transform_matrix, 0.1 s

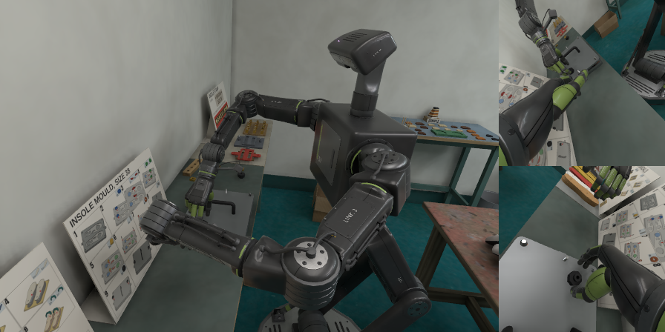R 462 -74 77, 1 -1 -100, 42 91 0, 48, tips 15 15 125, 24 78 126, 7 78 125, -10 40 66, -21 39 60. L 484 190 138, 0 0 -100, 24 97 0, 0, tips 64 -96 80, 23 -80 105, 5 -84 111, -13 -78 105, -32 -68 91. Base. Camera 417 799 699, -10 -89 -44, -99 9 5
right matrix: -0.906 0.424 0.007 0.462 0.424 0.906 -0.008 -0.074 -0.009 -0.004 -1.000 0.077; gripper: 0.048; thumb: 0.015 0.015 0.125; index: 0.024 0.078 0.126; middle: 0.007 0.078 0.125; ring: -0.010 0.040 0.066; little: -0.021 0.039 0.060
left matrix: -0.971 0.238 -0.001 0.484 0.238 0.971 -0.005 0.190 0.000 -0.005 -1.000 0.138; gripper: 0.000; thumb: 0.064 -0.096 0.080; index: 0.023 -0.080 0.105; middle: 0.005 -0.084 0.111; ring: -0.013 -0.078 0.105; little: -0.032 -0.068 0.091
base: 0.000 0.000 0.000

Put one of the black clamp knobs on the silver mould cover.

right matrix: -0.905 0.425 0.007 0.463 0.425 0.905 -0.007 -0.074 -0.009 -0.004 -1.000 0.073; gripper: 0.045; thumb: 0.015 0.018 0.124; index: 0.024 0.076 0.126; middle: 0.007 0.075 0.125
left matrix: -0.971 0.239 -0.001 0.484 0.239 0.971 -0.006 0.190 0.000 -0.006 -1.000 0.138; index: 0.023 -0.081 0.105; ring: -0.013 -0.079 0.105; little: -0.031 -0.068 0.090
